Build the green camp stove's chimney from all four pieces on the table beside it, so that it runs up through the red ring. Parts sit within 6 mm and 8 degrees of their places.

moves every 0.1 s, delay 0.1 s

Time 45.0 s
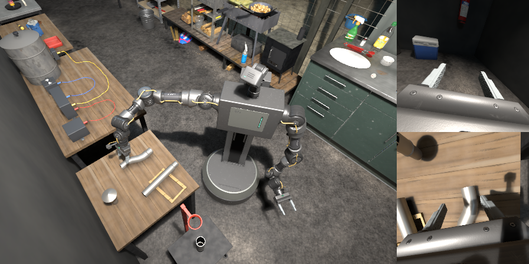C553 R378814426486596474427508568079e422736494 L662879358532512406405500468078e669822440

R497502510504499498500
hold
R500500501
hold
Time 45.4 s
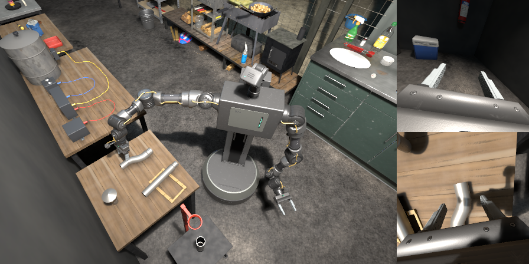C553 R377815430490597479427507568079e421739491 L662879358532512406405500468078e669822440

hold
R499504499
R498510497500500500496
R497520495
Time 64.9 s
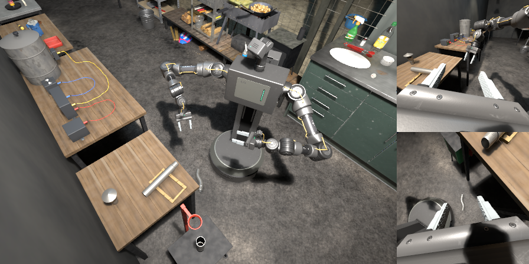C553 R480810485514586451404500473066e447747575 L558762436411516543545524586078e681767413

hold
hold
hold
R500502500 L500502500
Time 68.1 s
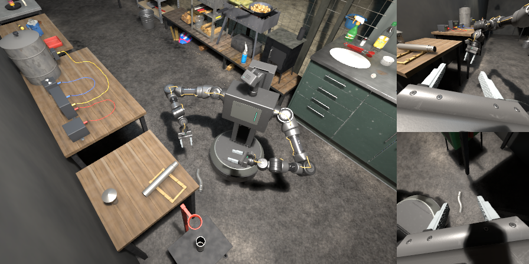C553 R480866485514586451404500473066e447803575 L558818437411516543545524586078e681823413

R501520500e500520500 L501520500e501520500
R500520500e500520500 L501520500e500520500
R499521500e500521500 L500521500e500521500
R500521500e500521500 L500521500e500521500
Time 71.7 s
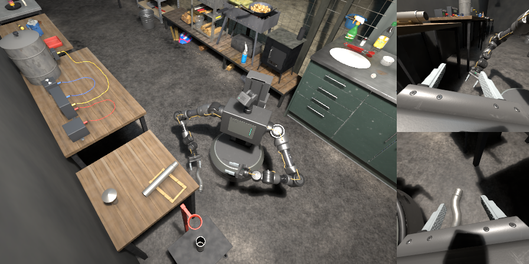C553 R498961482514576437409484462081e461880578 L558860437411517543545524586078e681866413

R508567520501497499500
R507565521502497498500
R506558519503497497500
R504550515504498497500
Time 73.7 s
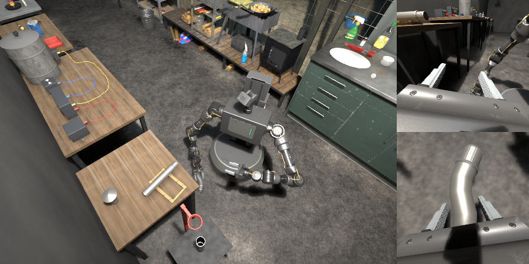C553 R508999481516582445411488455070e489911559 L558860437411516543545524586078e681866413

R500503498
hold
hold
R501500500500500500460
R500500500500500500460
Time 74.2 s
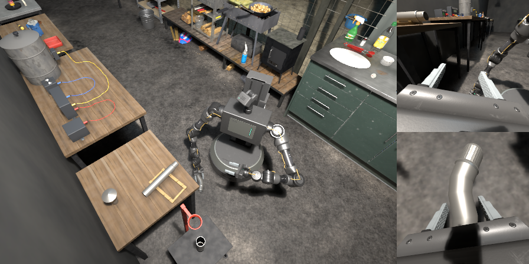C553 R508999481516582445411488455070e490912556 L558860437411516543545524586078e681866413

R500500500500500500460
R500500500500500500460
R500500500500500500460
R500500500500500500490
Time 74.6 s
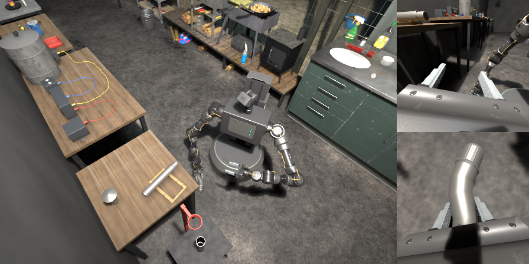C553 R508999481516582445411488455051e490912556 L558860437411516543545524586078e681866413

R500499500500500500490
R500496500500500500490
R500491500
R500483500
R500477500
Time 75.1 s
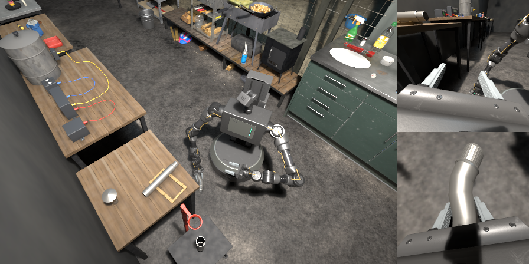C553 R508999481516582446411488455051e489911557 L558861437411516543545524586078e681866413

R500474500
R500474500
R500480500
R500487499
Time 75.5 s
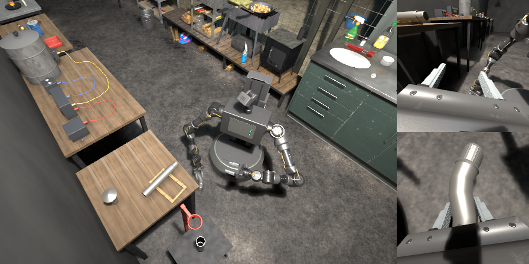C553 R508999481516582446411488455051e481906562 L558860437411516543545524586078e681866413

R500494499
hold
hold
R499494498500502498500
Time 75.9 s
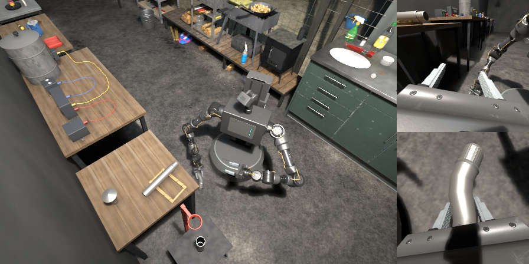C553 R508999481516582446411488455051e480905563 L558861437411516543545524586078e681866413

R498487494501504495500
R496476489503507490500
R496466485504510485500
R495456481505514482500
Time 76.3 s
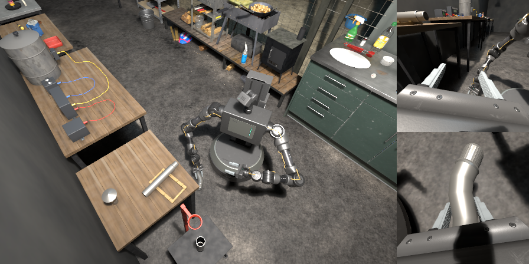C553 R507998477520582447407498462051e478903563 L558861437411516543545524586078e681866413

R494450478506516479500
R495447476506517478500
R497447477506516478500
R498447478506516478500
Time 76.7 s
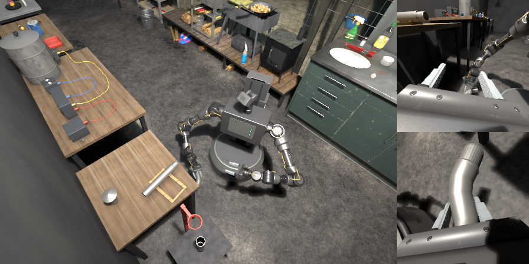C553 R505977468532579447405529485051e470896560 L558861437411516543545524586078e681866413

R500446477506517477500
R503446478507517478500
R505447479507517478500
R507447479506517478500
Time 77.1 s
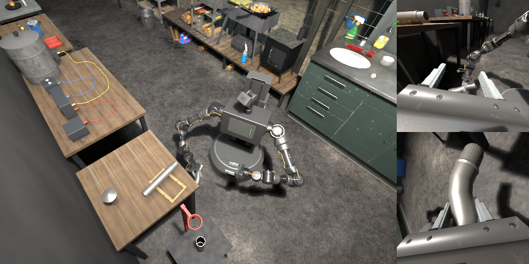C553 R506952458544571445421560515051e464890556 L558861437411516543545524586078e681866413

R509447480506517478500
R512446481506517477500
R514446481506516478500
R517447482506516478500
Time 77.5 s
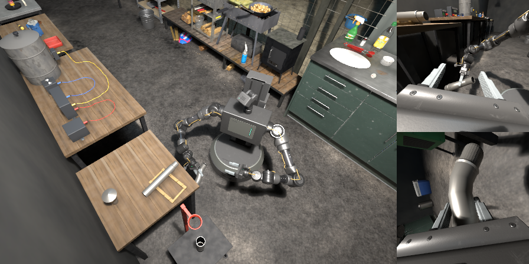C553 R509933451550563441446577535051e462888553 L558861437411516543545524586078e681866413

R519446482506517478500
R520446483506517478500
R521447484506517478500
R523446484506517477500
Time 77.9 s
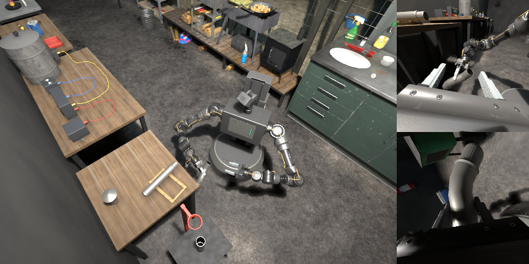C553 R517910444553552433482584552051e462887549 L558861437411516543545524586078e681866413

R524448485506516478500
R522452486505515480500
R519459488504513483500
R514470492503509488500
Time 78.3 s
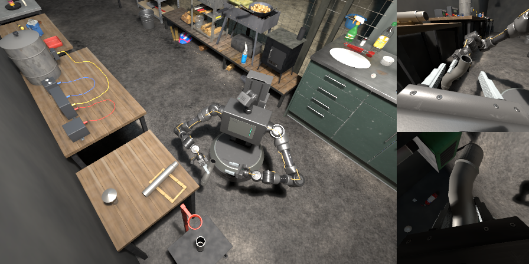C553 R527890438551543425520579558051e463887539 L558861437411516543545524586078e681866413

R509482495502505492500
R504491498501503496500
hold
R500500500500500500500
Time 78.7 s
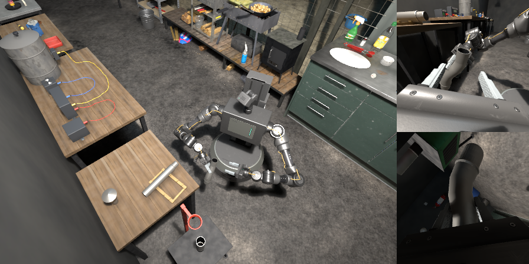C553 R530883436549540422532575558051e464886533 L558861437411516543545524586078e681866413

hold
hold
R500498500 L501498500
R500494500e501497499 L501495500e501495500
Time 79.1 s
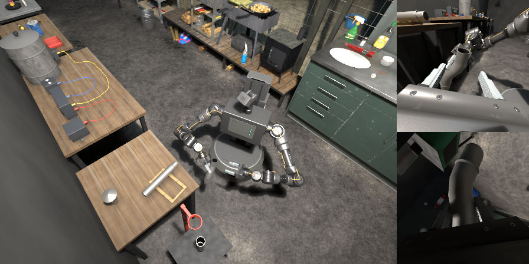C553 R530883436549540423532575559051e464886533 L558860437411516543545524586078e681866413

R500491500e502493499 L500491500e500491500
R500487500e501488500 L500488500e500488500
R500485500e500485500 L500485500e500485500
R500482501e500482500 L500482500e500482500
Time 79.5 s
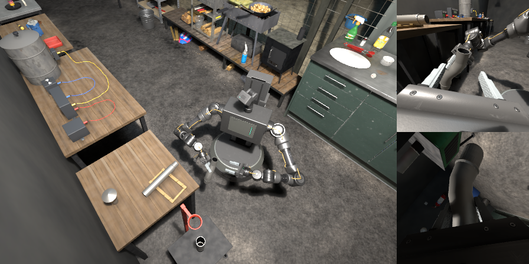C553 R530878436549540423532575559051e464881532 L558855436411516543545524586078e681861413

R500478501e499479499 L500478501e500479500
R500474500e498476498 L500475501e499478499
R501475500e499476497 L500476500e499478499
R500477500e500478499 L500478500e500478500
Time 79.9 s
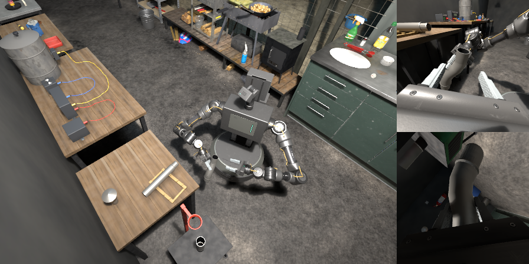C553 R530869436549540423532575559051e464874532 L558847437411516542545524586078e681854412

R500477500e500478500 L500478500e500478500
R500478500e500478500 L500478500e500478500
R500479500e500479500 L500479500e500479500
R500479500e500479500 L500479500e500479500
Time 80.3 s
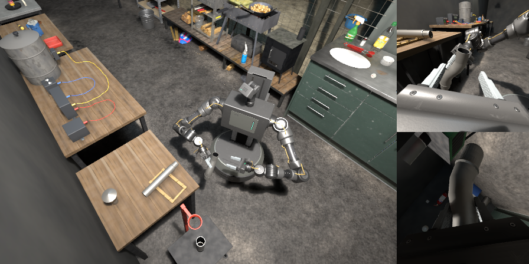C553 R530860436549540423532575559051e463865532 L558838437411516543545524586078e680845412

R500480501e500480501 L500480500e500480500
R500480501e501481501 L500481500e500481500
R500479500e500479500 L500479500e500480500
R501479500e500479499 L500479501e500479500
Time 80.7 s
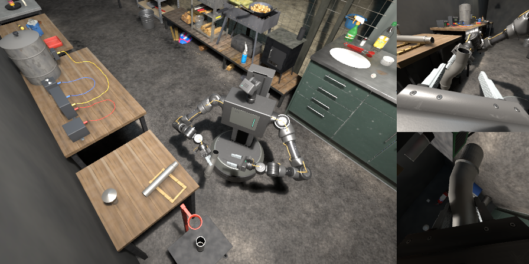C553 R530851436549540423532575559051e463856532 L558829436411516543545524586078e680836412

R500479500e500480500 L500479501e500479500
R500479500e501480500 L500480500e500480500
R500480500e500480501 L501480500e500480501
R500478500e500478500 L501478500e500479500
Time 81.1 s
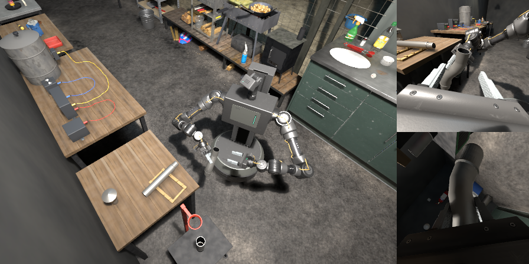C553 R530843436549540423532575559051e463848532 L558820437411516543545524586078e680828412

R500478501e500478500 L500478500e500478500
R500478501e500479500 L500479500e500479500
R500480500e500480500 L500480500e500480500
R500479500e500479500 L500479500e500480500
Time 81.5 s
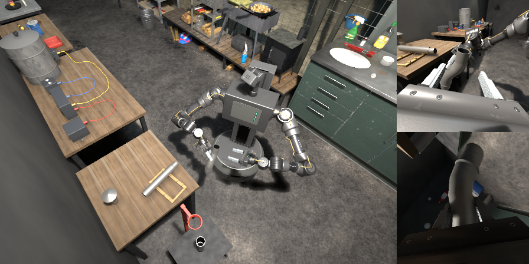C553 R530834436549540423532575559051e463839532 L558811436411516543545524586078e681819412

R500479500e500479500 L500480501e500479500
R500479500e500480500 L500480501e500479500
R500480500e500480500 L500480500e500480500
R500480500e500480500 L500480500e500480500
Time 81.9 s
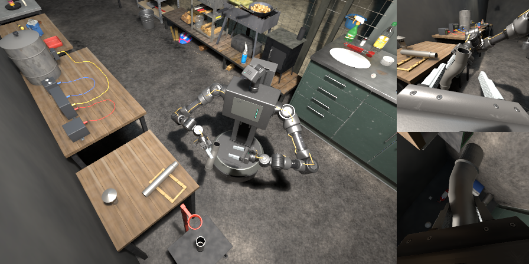C553 R530825436549540423532575559051e463830532 L558803437411516543545524586078e681810412

R500480500e500480500 L500480500e500481500
R500480501e501481500 L500480500e500481500
R500480501e501481500 L500481500e500481501
R500479500e500479500 L500480500e500480500
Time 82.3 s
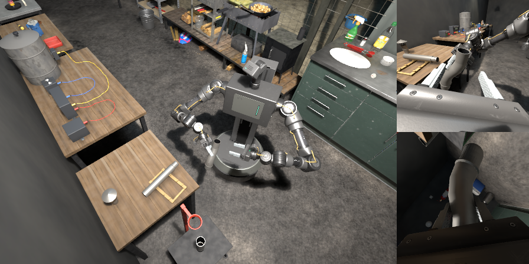C553 R530817436549540423532575559051e463822532 L558795436411516543545524586078e680802412

R500479500e500479499 L500479500e500479500
R500479500e500480500 L500479500e500479500
R501480500e501480500 L501480501e501480501
R501479500e500479500 L501479501e500479501
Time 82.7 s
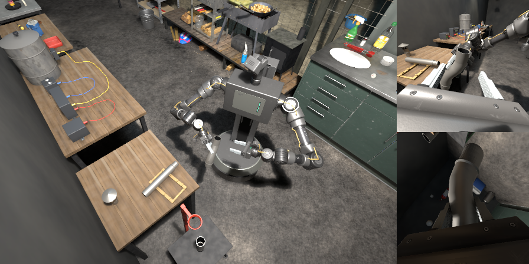C553 R530809436549540423532575559051e463813532 L558786436411516543545524586078e680793412

R500478501e500478500 L500478500e500479500
R500478501e500479500 L500479500e500479500
R500478500e500479500 L500479500e500479500
R500479500e500479500 L500479500e500479500
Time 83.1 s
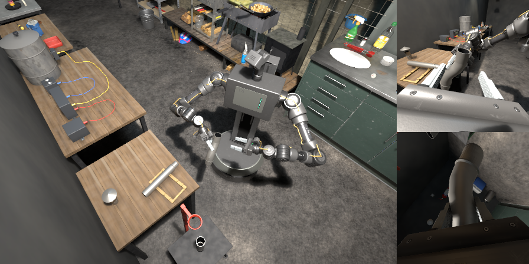C553 R530800436549540423532575559051e463805532 L558777437411516543545524586078e680785412

R500479500e500480500 L500480500e500480500
R500480500e500480500 L500480500e500480500
R500482500e501481501 L500482500e500481501
R500485500e502483503 L500485500e501482502
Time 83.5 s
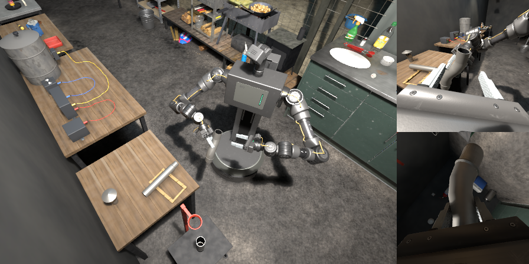C553 R530791436549540423532575559051e463796532 L558769436411516543545524586078e680776412

R500488501e502487503 L500489501e501486502
R500491501e501492501 L500492501e501491501
R500495500e500496500 L500495500
hold
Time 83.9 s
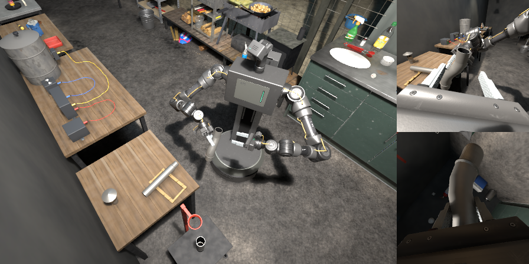C553 R530787436549540423532575559051e464790533 L558765437411516543545524586078e681770413

hold
hold
hold
B507500501
B519500502
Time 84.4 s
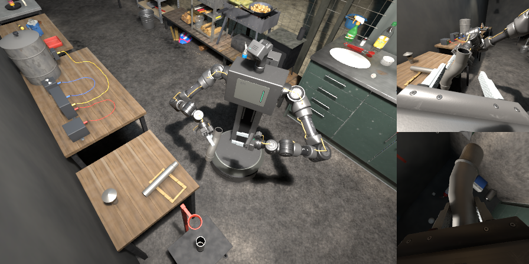C553 R530787436549540423532575559051e464790533 L558764436411516543545524586078e681770413

B532500505
B543500507
B553501509
B560501509
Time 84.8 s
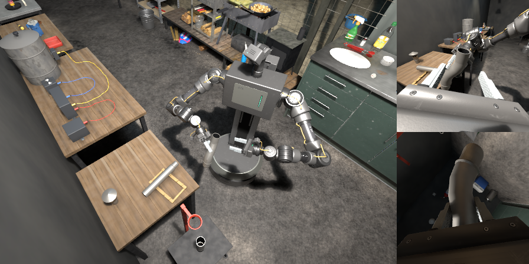C553 R524787418551540424531575559051e456790514 L552764419410516541544524587078e675770398

B563501508
B563500507
L500500500 B560500507
B555500508
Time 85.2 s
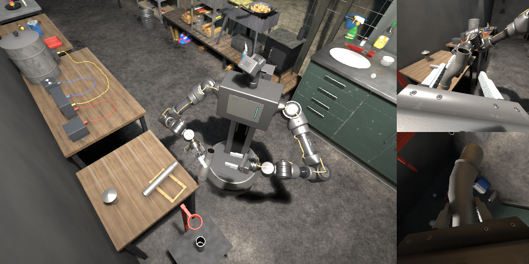C553 R516787395552540425529574560051e448790493 L544764396410516539542524587078e669769381

B546500508
B535500505
B522500503
B509500502
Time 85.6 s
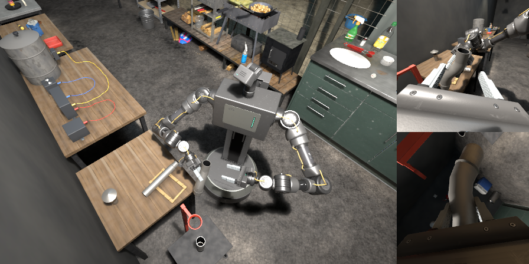C553 R511787376554540426528574561051e440790471 L539765378409516538541524588078e663769363

hold
hold
hold
hold
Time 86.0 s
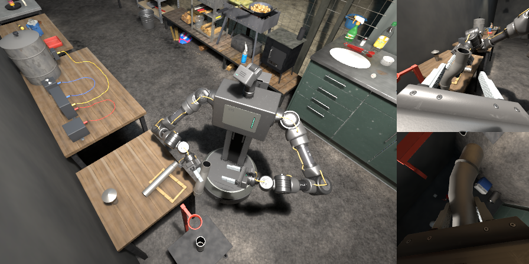C553 R511786376554540426528575560051e439790468 L539764378409516537540524588078e663769362

L496501501 B500500500
L492501504500499500497
L485502507500498501500
L478504509501498501497
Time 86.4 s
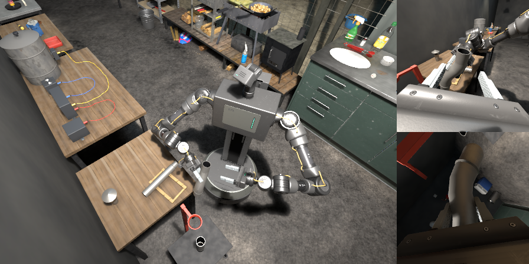C553 R511787376554540426528575560051e439790468 L537765379408516536539524589075e661770361

L472506511501498501500
L469506512501497501500
L469505512
L471505511500499501494
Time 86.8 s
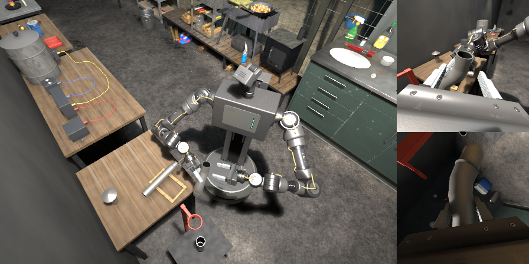C553 R511787376554540426528575560051e439790468 L525767383407514534536524590074e651775361

L475504510
L478503508500499500497
L483502507
L487502506
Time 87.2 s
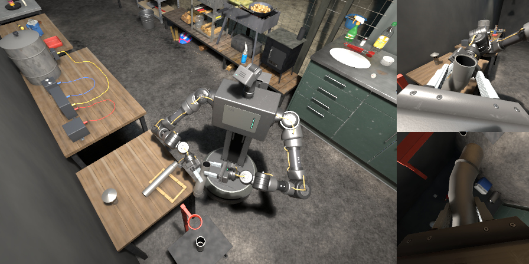C553 R511787376554540426528575560051e439790468 L514769387407514533535524591065e640779361

L491501504
L494500502
hold
L500500500
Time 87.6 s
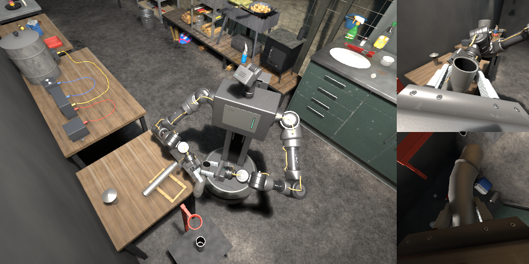C553 R511787376554540426528575560051e439790468 L511769389406514533535524591065e635780361

L500500500500500500460
L500500500500500500460
L500500500500500500460
L501499500500500500460
L501499500500500500460
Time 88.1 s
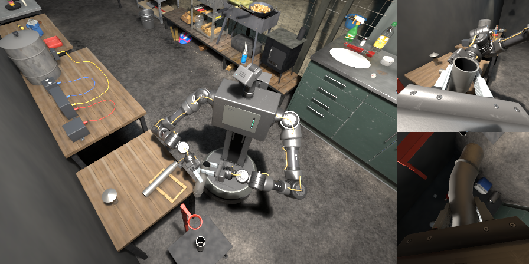C553 R511787376554540426528575560051e439790468 L511769388406514533535524591047e635780361

L501499500500500500490
L500500501500500500490
L500500501500500500490
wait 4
R500500500500500500523
hold
hold
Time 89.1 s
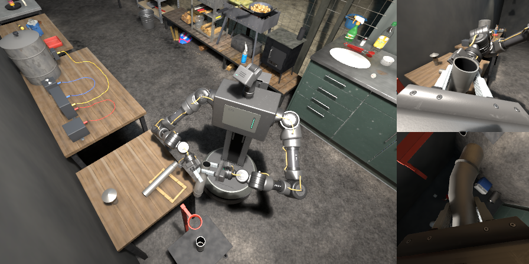C553 R511787376554540426528575560051e439790469 L511769389406514532535524591047e635780361

hold
hold
hold
R499499502
R497497505
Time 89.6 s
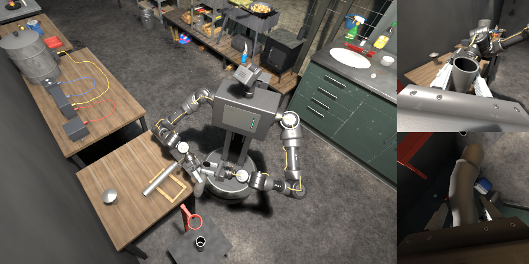C553 R511787376554540426528575560074e439790469 L511769389407514533535523591047e635780361

R493494511
R489491517 L500499500
R483489521500500501500
R479490522499500504500
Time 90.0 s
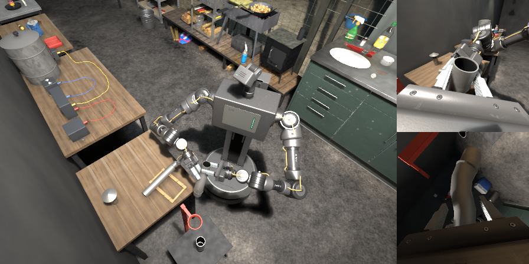C553 R507784381554540426528575560074e436787472 L511769388407514533535523591047e635780361

R474496518499499508500 L502500497500499500500
R470505509498497514500 L504501491500497499500
R465516499498496519500 L508505481499494498500
R460526491498495524500 L513511470499490496500
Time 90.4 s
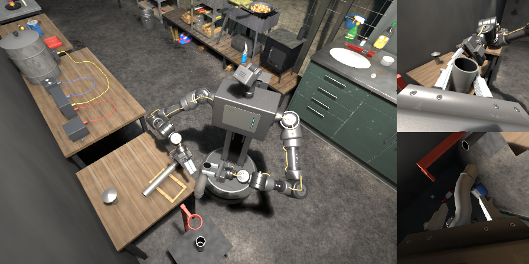C553 R496784387549546426515579559074e429780482 L512770386406515530533523592047e636779361

R454531487499495526500 L515519460499486495500
R451533487500495527500 L515526452498482495500
R449533490500496527503 L512532449498480495500
R448531493501496528500 L508536448499479495500
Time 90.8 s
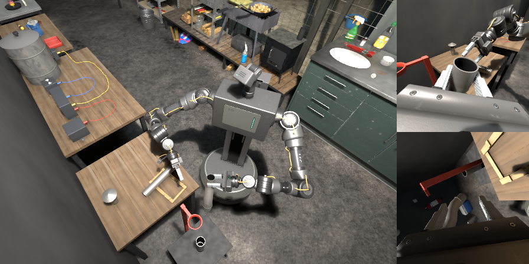C553 R476797382535560428480579557074e427777483 L518779368403522508514523596047e644780362

R449527497502496528500 L501537449499478495500
R450522500503497528500 L493537449499477497500
R453519504504498528500 L484534451501476499500
R457515508506499527500 L476530454503475501500
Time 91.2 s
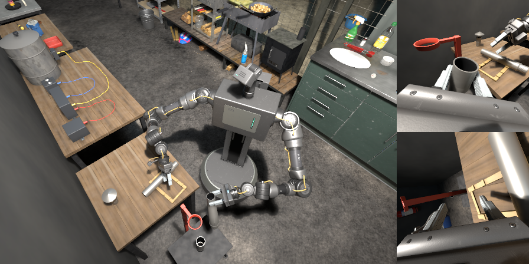C553 R455808380512572431448563557077e426774483 L517794347406528478485524596047e645787366

R460512511508499526500 L469524455505475504500
R464508513510499525500 L465517456506476507500
R469507512511499523500e495483486 L466511459508479509500
R475505511512499520500e494478483 L470507463508483510500
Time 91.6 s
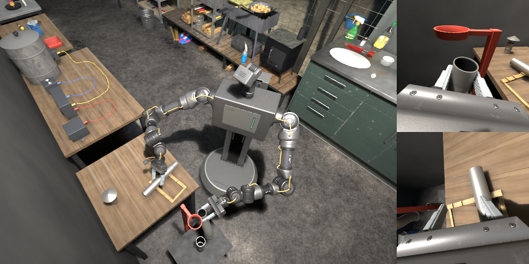C553 R439813385485579440428533562077e425770482 L505803328417525450452515586047e629797373

R482504508510499515500e496480483 L479505472507488508500
R489503505507499510500e499486486 L488503481505492506500
R495503503505500505500 L494502490503495504500
hold
